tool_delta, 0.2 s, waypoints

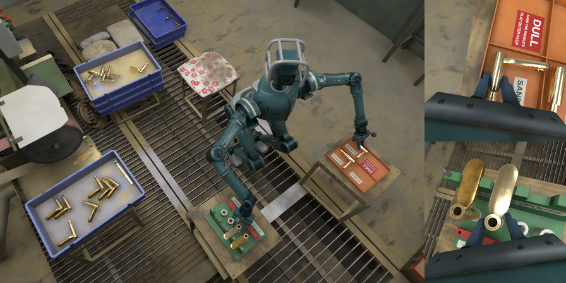R 186 1643 343, -21 86 -46, -91 1 42, 44. L 1086 1775 934, 29 87 -41, -81 0 -58, 27. Base. Camera 2259, 2 88 48, 100 -2 0

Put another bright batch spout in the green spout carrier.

R500500499500500500501 L500501500500500500473 B500500500
